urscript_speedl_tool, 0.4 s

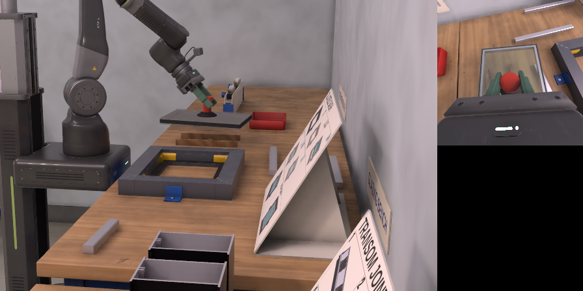R -21 355 2091, 68 71 -18, -26 0 -97, 36. Base. Camera 495, 0 23 97, 100 -1 0

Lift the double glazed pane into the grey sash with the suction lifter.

speedl(in_tool([0.043, 0.194, -0.002, -0.50, 0.00, 0.49]), a=5)
rq_move(255)
set_base([0.000, 0.000, 0.000])
